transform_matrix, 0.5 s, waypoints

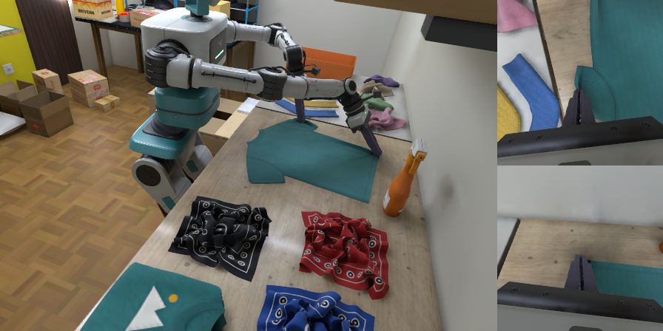R 746 -27 879, 63 -17 -76, -25 -97 0, 4. L 465 134 877, 30 -7 -95, -25 -97 0, 3. Base. Camera 431 -1067 1466, -11 81 -58, 98 19 9
right matrix: 0.732 -0.251 0.634 0.746 -0.188 -0.968 -0.166 -0.027 0.655 0.002 -0.756 0.879; gripper: 0.004
left matrix: 0.923 -0.247 0.296 0.465 -0.236 -0.969 -0.072 0.134 0.304 -0.003 -0.953 0.877; gripper: 0.003
base: 0.000 0.000 0.000

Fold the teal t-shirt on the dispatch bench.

right matrix: 0.732 -0.251 0.633 0.744 -0.226 -0.967 -0.122 -0.031 0.643 -0.054 -0.764 0.881; gripper: 0.002
left matrix: 0.923 -0.247 0.294 0.462 -0.247 -0.968 -0.039 0.121 0.294 -0.037 -0.955 0.905; gripper: 0.001
